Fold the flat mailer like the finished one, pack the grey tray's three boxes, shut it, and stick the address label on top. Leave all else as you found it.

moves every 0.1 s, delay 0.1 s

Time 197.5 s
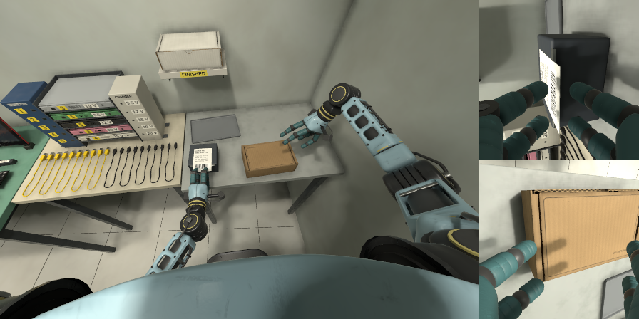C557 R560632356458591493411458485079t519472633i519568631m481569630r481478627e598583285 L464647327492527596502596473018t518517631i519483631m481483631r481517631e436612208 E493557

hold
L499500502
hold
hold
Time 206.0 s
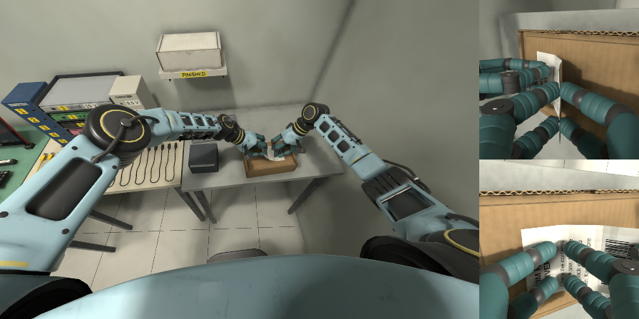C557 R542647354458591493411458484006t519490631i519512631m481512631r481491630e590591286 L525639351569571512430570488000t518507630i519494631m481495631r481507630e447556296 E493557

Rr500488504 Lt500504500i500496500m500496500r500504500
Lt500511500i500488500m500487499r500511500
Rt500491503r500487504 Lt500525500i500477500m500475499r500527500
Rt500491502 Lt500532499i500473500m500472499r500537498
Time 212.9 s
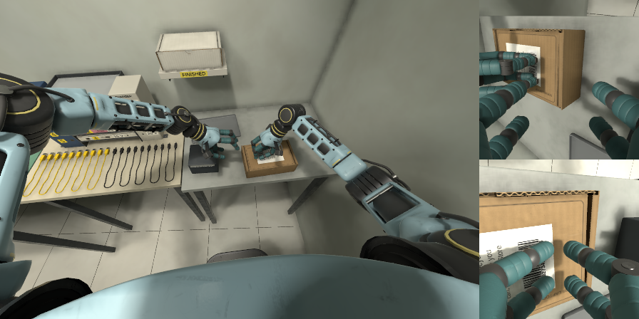C557 R521646349458591493411458485008t518488631i519512631m481513631r481488631e582594286 L491630344563577511424564487057t519537631i519464631m481463631r481537631e419540291 E493557

hold
R500500499
R499495499
R500488499
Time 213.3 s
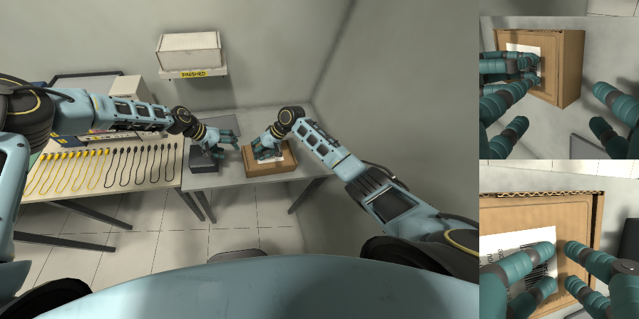C557 R521646349458591493411458485008t518488631i519512631m481513631r481488631e582594286 L491630345563577511424564487057t519537631i519464631m481463631r481537631e419540291 E493557

R501481499
R502480499
hold
hold
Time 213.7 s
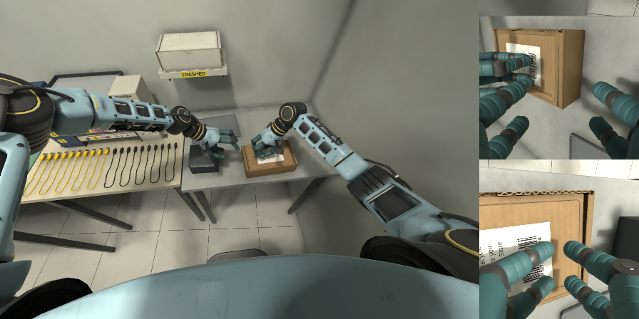C557 R521641349458591493411458485008t518488631i519512631m481513631r481488631e583593287 L491630344563577511424564487057t519537631i519464631m481463631r481537631e419540291 E493557

hold
hold
hold
R509485500t500488500i500512500m500511500r500489500
R519472502t500477500i500523500m500523500r500477500
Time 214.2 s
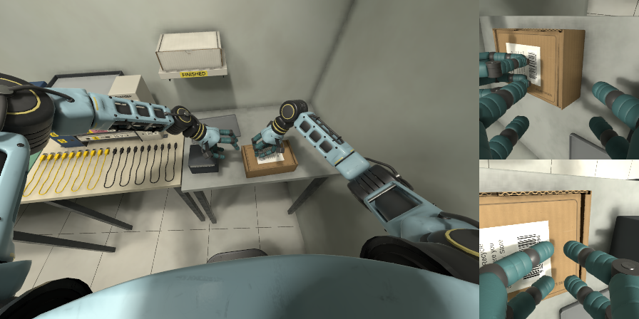C557 R521641349458591493411458485008t518488631i519512631m481513631r481487631e584592287 L491630344563577511424564487057t519537631i519464631m481463631r481537631e419540291 E493557

R536465505m500521500
R550467507
R561471509
R565474510
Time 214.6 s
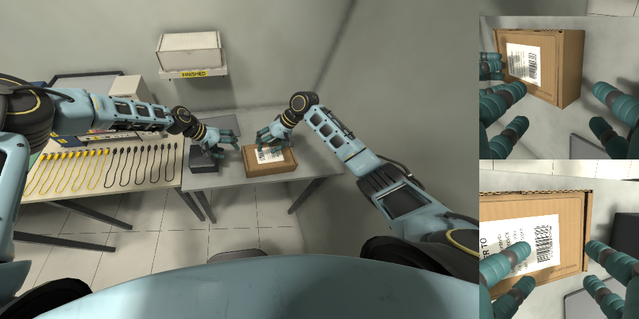C557 R532631351458591493411458485051t518466631i519533632m481533632r481466631e591588286 L491630344563577511424564487057t519537631i519464631m481463631r481537631e419540291 E493557

R567475510
R568475510
R568475509
R565477509
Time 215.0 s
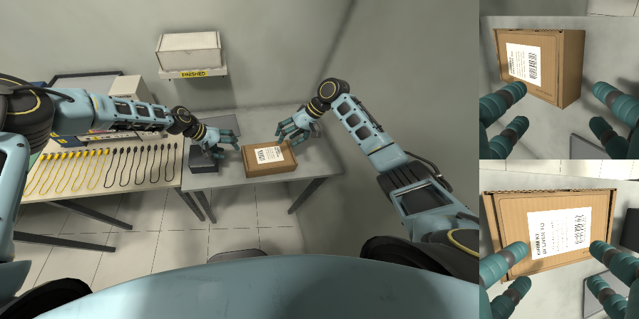C557 R555623355458590493411457485053t518465631i519535631m481535631r481465631e598583285 L491630344563577511424564487057t519537631i519464631m481463631r481537631e419540291 E493557

R548482506
hold
hold
hold
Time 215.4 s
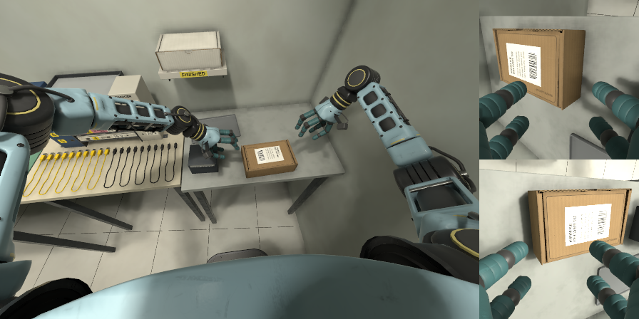C557 R566619357458590493411457485054t518465631i519535631m481535631r481465631e601579285 L491630344563577511424564487057t519537631i519464631m481463631r481537631e418540291 E493557

hold
hold
hold
hold
